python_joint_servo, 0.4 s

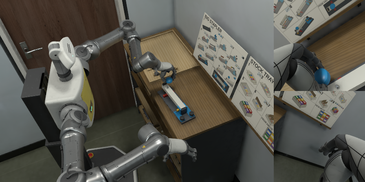R joints 50 104 -42 111 -91 58 -150, 532 -421 253, 0 0 -100, 100 -1 0, 104, tips 9 -10 133, 25 112 135, 7 113 135, -11 113 131. L joints 65 59 -71 134 42 -99 109, 579 189 122, 2 -1 -100, -92 -38 -1, 31, tips 15 -28 134, 26 -76 135, 7 -75 135, -11 -46 60. Torso joints 712. Base. Camera 442 -1109 1428, -3 69 -72, 99 -9 -13
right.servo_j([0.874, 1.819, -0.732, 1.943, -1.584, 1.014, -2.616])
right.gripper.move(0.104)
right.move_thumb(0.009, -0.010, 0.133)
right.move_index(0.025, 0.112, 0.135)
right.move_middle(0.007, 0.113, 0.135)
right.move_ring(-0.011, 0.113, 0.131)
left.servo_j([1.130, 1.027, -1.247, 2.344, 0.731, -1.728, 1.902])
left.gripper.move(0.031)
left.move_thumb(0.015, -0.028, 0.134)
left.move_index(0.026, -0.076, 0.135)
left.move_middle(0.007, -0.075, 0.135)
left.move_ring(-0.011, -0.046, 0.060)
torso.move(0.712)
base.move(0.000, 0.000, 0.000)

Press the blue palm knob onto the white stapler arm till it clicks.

right.servo_j([0.876, 1.819, -0.731, 1.943, -1.583, 1.016, -2.615])
left.servo_j([1.118, 0.954, -1.287, 2.367, 0.684, -1.773, 1.949])
left.gripper.move(0.016)
left.move_thumb(0.019, -0.064, 0.119)
left.move_index(0.023, -0.055, 0.130)
left.move_middle(0.006, -0.057, 0.128)
left.move_ring(-0.011, -0.046, 0.061)
